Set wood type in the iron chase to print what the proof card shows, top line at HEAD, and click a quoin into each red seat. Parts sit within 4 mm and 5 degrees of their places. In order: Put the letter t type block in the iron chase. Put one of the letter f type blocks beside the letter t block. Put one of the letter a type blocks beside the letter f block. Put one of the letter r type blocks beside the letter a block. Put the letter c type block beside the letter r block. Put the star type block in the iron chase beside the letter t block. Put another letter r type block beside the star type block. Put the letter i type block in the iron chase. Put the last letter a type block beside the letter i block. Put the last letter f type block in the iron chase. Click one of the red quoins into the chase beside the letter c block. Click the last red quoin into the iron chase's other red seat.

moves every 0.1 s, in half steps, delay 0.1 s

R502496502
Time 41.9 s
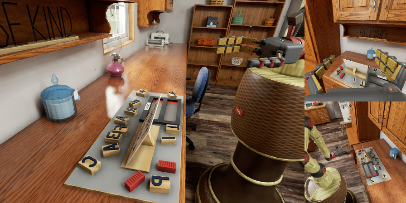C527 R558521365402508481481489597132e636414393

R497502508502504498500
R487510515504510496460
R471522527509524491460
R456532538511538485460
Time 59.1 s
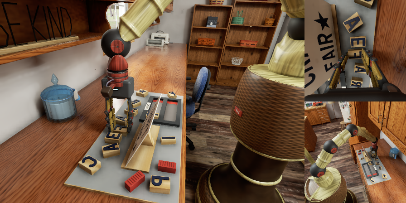C527 R481589372500600500401500516049e558451394

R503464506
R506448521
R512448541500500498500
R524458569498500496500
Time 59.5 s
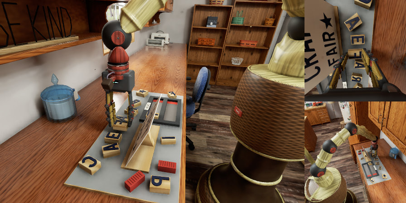C527 R482581376500600500401500516050e561444397

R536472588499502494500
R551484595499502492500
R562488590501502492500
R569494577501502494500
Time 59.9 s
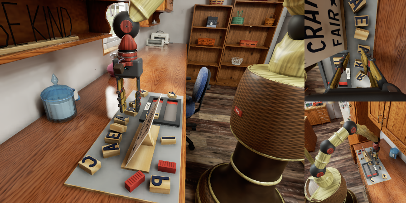C527 R489578391504600499401504517038e564438404

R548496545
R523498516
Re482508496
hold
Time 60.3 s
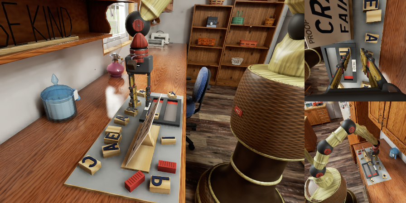C527 R497577398505600499402506517038e567433409

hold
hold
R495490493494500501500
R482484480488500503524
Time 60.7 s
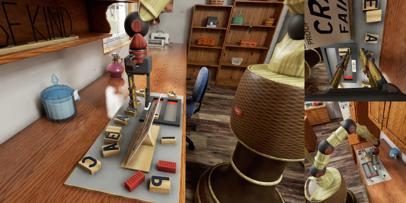C527 R497577398506600498402506517038e567433409

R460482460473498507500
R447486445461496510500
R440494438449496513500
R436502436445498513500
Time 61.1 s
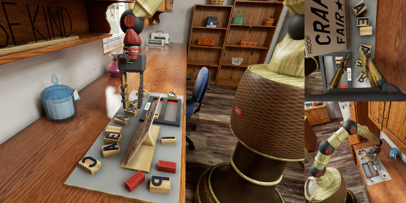C527 R487575388500597475401504514043e564436412

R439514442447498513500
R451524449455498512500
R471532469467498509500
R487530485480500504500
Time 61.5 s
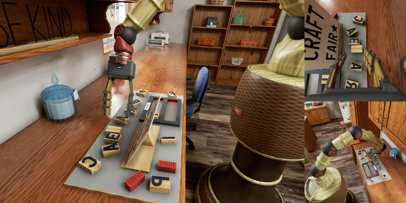C527 R476580378494585448401501512062e557448417

R498518498
R502504500
hold
hold
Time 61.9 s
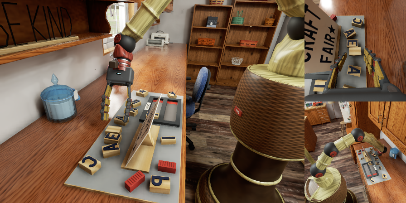C527 R476582378494583445401500512062e555451418

hold
hold
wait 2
R503506494498500502500
R501514488
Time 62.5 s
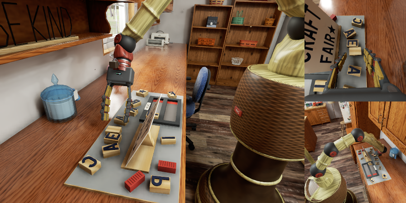C527 R476583377493583444401500512062e555451418

R502524482
R500522482
R502524484
R501518486
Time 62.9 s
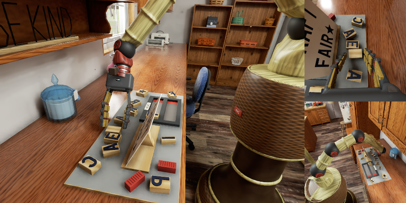C527 R475588373493583444401500512062e554455416

R503510492
hold
hold
R502496502500498500476
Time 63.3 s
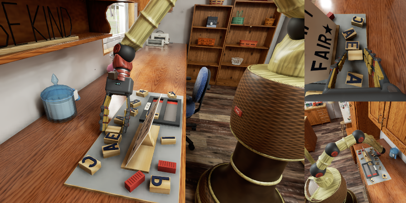C527 R475590372493583444401500512062e553456415

hold
hold
hold
hold
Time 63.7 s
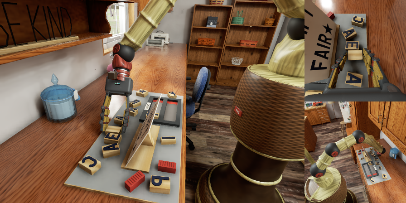C527 R475590372494583444401500511053e553457415

hold
hold
hold
hold
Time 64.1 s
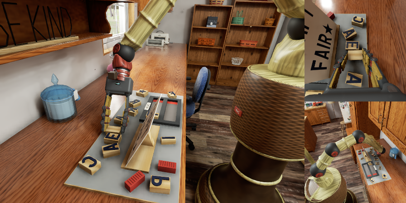C527 R475590372494583444401500512049e553456415

hold
R502476502
R502456502504500500500
R502440502524500498500
R506442503547500494500
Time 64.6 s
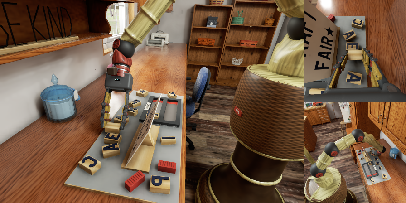C527 R476584372494585448401500512049e555451413

R504446498565500492500
R506454499571500491500
R512468501569500493500
R516482506565500494500
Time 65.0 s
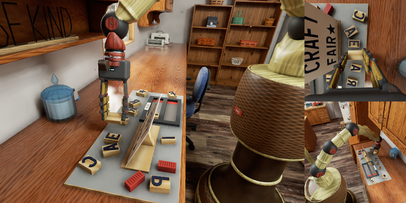C527 R477576372499599484401501512049e559444403

R510504505565498494500
R500524500569498493500
R490536495573500495500
R489542493571500495500
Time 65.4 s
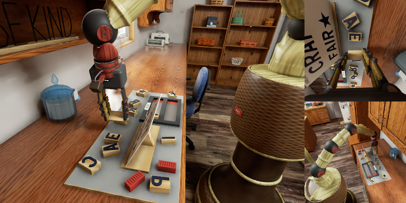C527 R477579372505594534401502512049e557458382

R494538497557500497500
R502534504540500498500
R505518509522498500500
hold
